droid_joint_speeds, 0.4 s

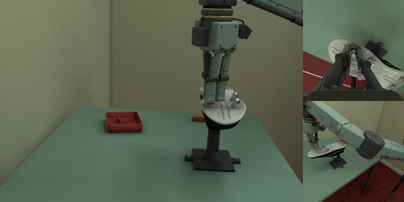R joints -57 106 78 58 82 109 166, 781 281 219, 0 0 -100, 18 -98 0, 13. Torso joints 618. Base. Camera 1123 998 399, -27 -93 -25, -96 28 3

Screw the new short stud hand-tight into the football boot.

[0.01, 0.00, 0.00, -0.01, 0.00, 0.01, 0.02, 0.77, 0.000, 0.000, 0.000, 0.000]
